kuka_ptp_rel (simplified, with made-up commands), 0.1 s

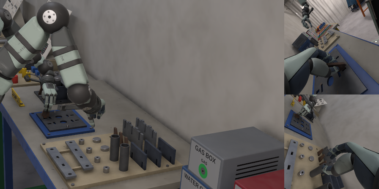R joints 144 8 -33 130 -69 1 -71, 438 -180 1044, 22 27 -94, 59 73 35, 30, tips 13 18 105, 20 61 105, 5 60 105, -8 34 56. L joints 126 48 1 94 -16 -56 -110, 408 294 911, -13 -19 -97, -1 98 -19, 3, tips 13 -32 104, 20 -47 105, 5 -48 105, -9 -36 47. Torso joints 761. Base. Camera -121 -1508 1645, 46 83 -33, 88 -46 7

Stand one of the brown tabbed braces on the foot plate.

R: PTP_REL {A1 0.02, A2 0.01, A3 -0.03, A4 0.05, A5 -0.01, A6 -0.01, A7 -0.05}
R: GRIP(30.2)
L: PTP_REL {A1 0.10, A2 0.03, A3 -0.16, A4 0.01, A5 -0.02, A6 0.16, A7 -0.13}
L: GRIP(0.0)
